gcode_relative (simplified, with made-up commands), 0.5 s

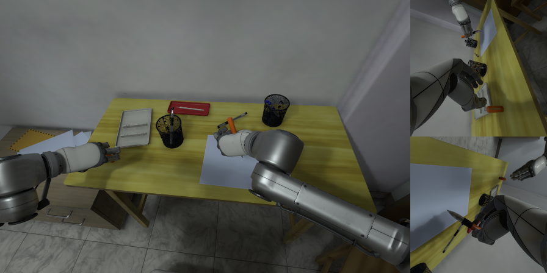R 612 -196 119, 87 2 -48, -20 92 -32, 9, tips 16 36 133, 25 61 135, 5 61 135, -10 71 131. L 492 193 98, 58 15 -80, -42 90 -14, 34, tips 14 -26 134, 25 -76 135, 7 -75 135, -11 -43 71. Base. Camera 199 -199 627, 61 14 -78, 16 -99 -6

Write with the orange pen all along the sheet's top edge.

T1 G91 G1 X44.7 Y-88.4 Z9.7 A-4.8 B-18.5 C7.3 S0.0
T2 G91 G1 X27.6 Y24.0 Z10.9 A-5.5 B19.1 C4.2 S33.8
